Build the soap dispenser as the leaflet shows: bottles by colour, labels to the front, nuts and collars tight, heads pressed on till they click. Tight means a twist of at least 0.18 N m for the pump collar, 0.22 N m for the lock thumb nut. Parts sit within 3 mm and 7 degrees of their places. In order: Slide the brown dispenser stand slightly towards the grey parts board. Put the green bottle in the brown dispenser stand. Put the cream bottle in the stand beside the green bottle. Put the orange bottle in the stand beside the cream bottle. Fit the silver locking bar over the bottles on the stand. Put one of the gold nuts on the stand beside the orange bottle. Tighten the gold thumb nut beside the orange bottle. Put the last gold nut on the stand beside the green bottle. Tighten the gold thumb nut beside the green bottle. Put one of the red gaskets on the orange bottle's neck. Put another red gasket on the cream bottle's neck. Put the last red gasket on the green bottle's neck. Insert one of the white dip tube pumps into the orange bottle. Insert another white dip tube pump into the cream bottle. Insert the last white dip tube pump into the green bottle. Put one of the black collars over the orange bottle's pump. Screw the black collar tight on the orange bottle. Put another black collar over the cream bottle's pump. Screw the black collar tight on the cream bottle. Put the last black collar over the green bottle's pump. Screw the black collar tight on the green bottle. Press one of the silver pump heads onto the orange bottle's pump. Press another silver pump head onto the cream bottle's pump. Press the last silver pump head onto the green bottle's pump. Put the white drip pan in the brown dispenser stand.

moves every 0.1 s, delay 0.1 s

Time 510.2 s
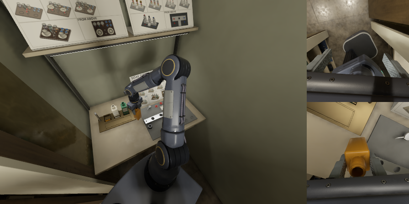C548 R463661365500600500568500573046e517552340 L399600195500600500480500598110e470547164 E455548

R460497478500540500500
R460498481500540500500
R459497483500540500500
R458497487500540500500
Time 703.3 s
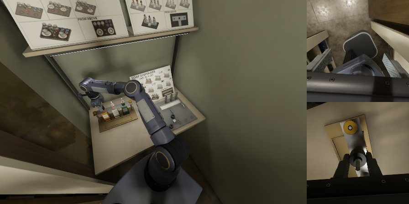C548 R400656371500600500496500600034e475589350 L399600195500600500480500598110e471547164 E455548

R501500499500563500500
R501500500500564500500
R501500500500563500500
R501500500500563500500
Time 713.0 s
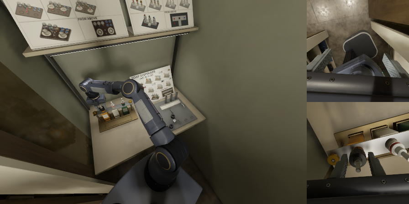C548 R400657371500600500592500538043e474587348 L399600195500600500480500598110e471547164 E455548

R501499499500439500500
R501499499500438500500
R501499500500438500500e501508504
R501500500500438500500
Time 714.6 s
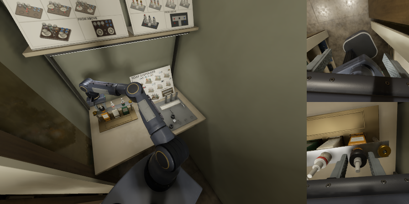C548 R400657371500600500408500461043e476595352 L399600195500600500480500598110e471547164 E455548

hold
R501500500500500500466
hold
hold
R501500500500517500500
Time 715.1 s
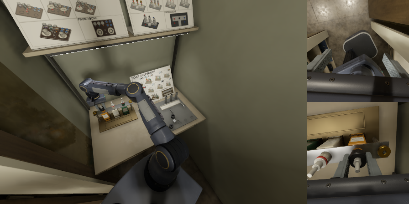C548 R400657371500600500408500461034e476595352 L399600195500600500480500598110e471547164 E455548

R501500500500535500500
R501500500500551500500e500498499
R501500500501558500500
R501500500501562500500
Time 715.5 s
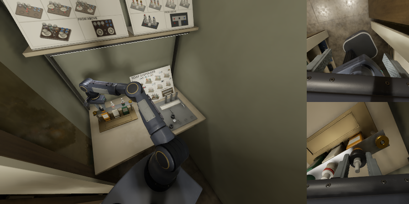C548 R400657371500600499401500511034e476594352 L399600195500600500480500598110e471547164 E455548

R502500500500562500500e499497500
R502500500500562500500
R502500500500562499500
R502500500500561499500
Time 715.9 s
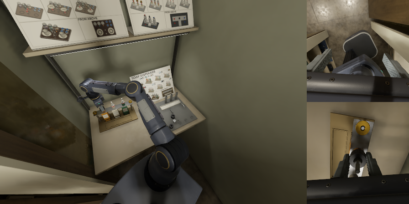C548 R400657371499600500445500584034e476592351 L399600195500600500480500598110e471547164 E455548

R502500500500562499500e499498498
R502500500500563499500
R502500500500561499500
R502500499500562499500
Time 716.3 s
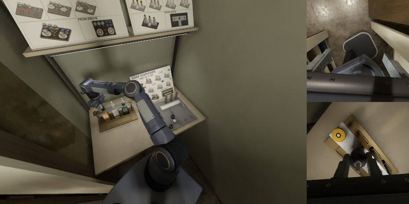C548 R400657371500600500529500596034e475590350 L399600195500600500480500598110e471547164 E455548

R502500499500562500500
R502500499500562499500e498497497
R502500499500563499500
R502500499500561499500
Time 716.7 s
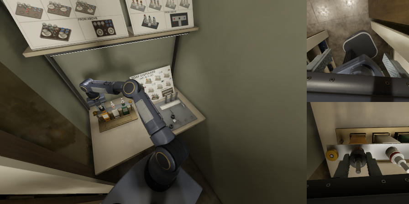C548 R400657371500600500592500539034e474587348 L399600195500600500480500598110e471547164 E455548

R502500499500561499500
R502500499500561499500e496496496
R502500499500562499500
R501500499500562499500
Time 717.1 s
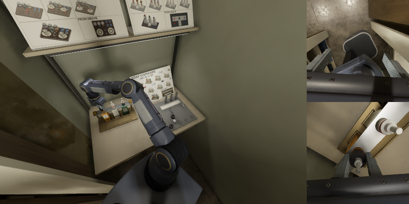C548 R400658371499600500584501446034e473585346 L399600195500600500480500598110e471547164 E455548

R501500499500562499500
R501500499500555500500e497498497
R501500499500546500514
R501500500500527500510
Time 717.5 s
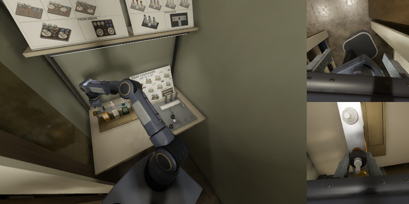C548 R400658371500600501528501404034e472583345 L399600195500600500480500598110e471547164 E455548

R501500500500510500500
hold
hold
hold
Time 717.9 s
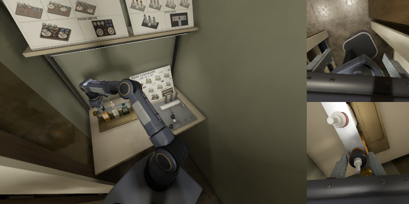C548 R400658371500600500512500401044e472582344 L399600195500600500480500598110e471547164 E455548

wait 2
R501499499500483500500
R501499499500465500500
R501499500500451500500
R501499500499443500500
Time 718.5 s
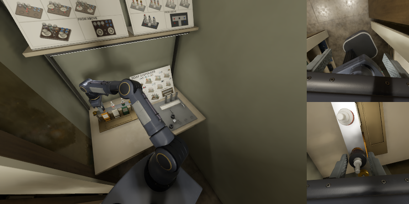C548 R400658371500600501535500406044e472583345 L399600195500600500480500598110e471547164 E455548

R501499500499439500500e504509506
R501499499500437501500
R501500500500438501500
R501499499500438500500
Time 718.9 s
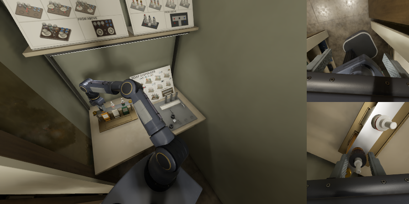C548 R400658371500600500593500462044e473585347 L399600195500600500480500598110e471547164 E455548

R501500499500438500500e502508505
R501499499500438500500
R502500500500437500500
R501499500500438500500
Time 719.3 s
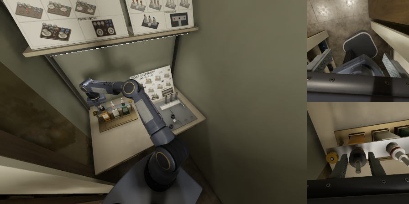C548 R400658371500600500588500547044e474588349 L399600195500600500480500598110e471547164 E455548

R501499500500439500500e502508504
R501499499500439501500
R501500500500439500500
R501499499500438500500
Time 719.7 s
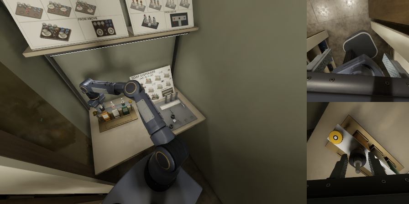C548 R400658371500600500520500598044e475590350 L399600195500600500480500598110e471547164 E455548

R500499499500438500500
R501499500500438500500e501508503
R501499500500438500500
R501500500500438500500
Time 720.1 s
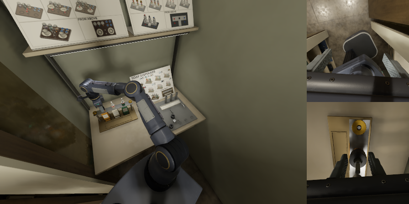C548 R400658371500600500438500578044e475592351 L399600195500600500480500598110e471547164 E455548

R501499499500437501500
R501499499500438501500e501506503
R501499500500446500500
R501500500500456500460
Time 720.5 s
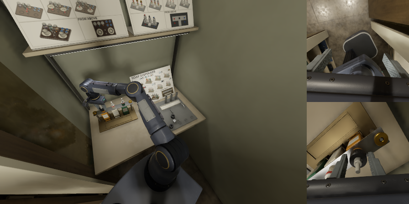C548 R400658371500600500400500502044e476594352 L399600195500600500480500598110e471547164 E455548

R501499500500474500460
R501499500500489500460
hold
R501499499500500500462
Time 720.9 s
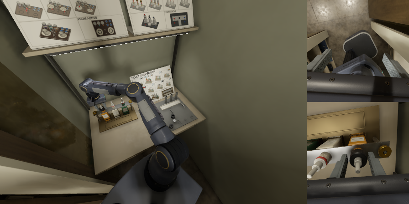C548 R400658371500600500408500461035e476595352 L399600195500600500480500598110e471547164 E455548

hold
hold
hold
R501499499500517500500
R501499499500535500500
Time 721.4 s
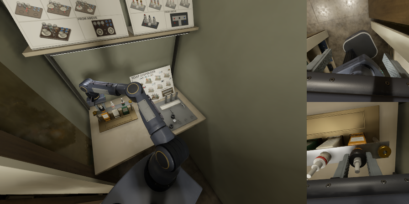C548 R400658371500600500408500461034e476595352 L399600195500600500480500598110e471547164 E455548

R501499500500550500500e500498499
R501500500500557500500
R501500500500561500500
R501500499500561500500e500497499
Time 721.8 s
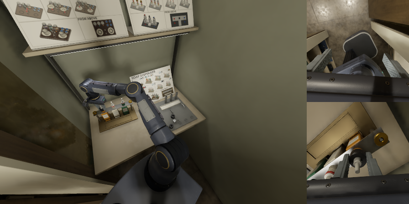C548 R400658371500600500403500522034e476594351 L399600195500600500480500598110e471547164 E455548

R501500499500561500500
R501500500500563500500
R501500500500562499500e498497497
R502500500500562499500
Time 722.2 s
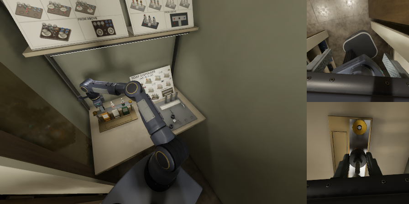C548 R400658371499600500455500589034e475592351 L399600195500600500480500598110e471547164 E455548

R502500500500563499500
R501500499500562499500
R501500499500562499500e498497497
R502500500500563499500
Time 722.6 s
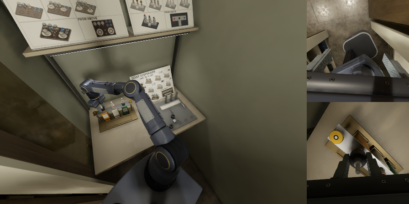C548 R400658371500600500538500592034e475589349 L399600195500600500480500598110e471547164 E455548

R502500500500562500500
R502500500500562500500
R501500500500563499500e497497496
R501500500500563499500
